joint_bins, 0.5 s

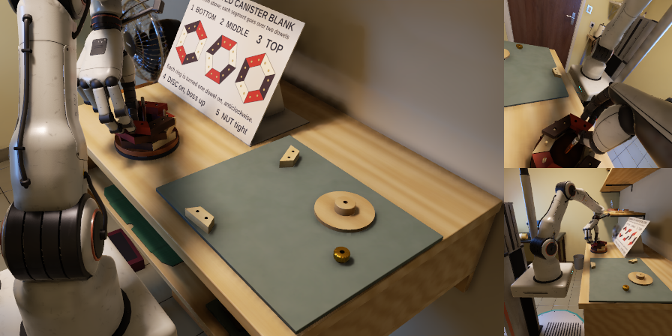R joints -57 28 84 -53 137 145, 335 352 86, 13 -16 -98, -72 -69 2, 21, tips 22 46 176, 33 88 178, 9 88 177, -15 61 79, -31 60 72. Torso joints 428. Base. Camera -53 -600 661, 50 65 -57, 80 -60 2

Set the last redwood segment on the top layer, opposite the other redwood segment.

128 129 129 130 125 130 41 127 117 131 129 134 129 128 134 130 128 128 128 128 128 128 128 128 128 128
